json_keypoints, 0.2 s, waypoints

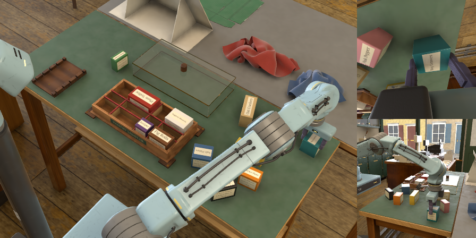R 742 -150 53, 0 0 -100, -2 -100 0, 54. Base. Camera -264 -338 1219, 53 37 -76, 60 -80 3
{"arm": {"points": [741.9, -150.1, 173.4, 743.4, -112.5, 53.5, 741.6, -186.8, 53.3]}, "base": [0.0, 0.0, 0.000]}

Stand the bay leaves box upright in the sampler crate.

{"arm": {"points": [742.0, -150.0, 192.4, 743.3, -117.1, 72.5, 741.7, -182.2, 72.3]}, "base": [0.0, -0.2, 0.000]}
